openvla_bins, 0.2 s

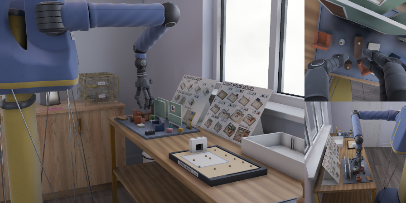R -52 25 2144, 7 99 13, 63 6 -78, 36, tips 0 -29 176, 15 29 178, -15 30 178. Base. Camera 508, -2 -98 -18

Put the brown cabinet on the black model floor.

138 127 127 132 127 132 64 128 128 128 128 128 128 128 128 128 128 128 128
